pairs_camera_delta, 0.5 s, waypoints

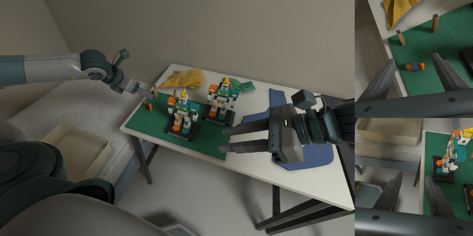R 132 61 440, -69 22 69, 39 -69 61, 47. L -151 -114 713, 37 17 91, 79 46 -41, 75. Camera 578, 0 -66 -75

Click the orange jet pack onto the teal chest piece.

R: position x=+0 y=+0 z=+0 | L: position x=-4 y=+23 z=+28 rotation rx=+0.4 ry=+0.7 rz=+0.7
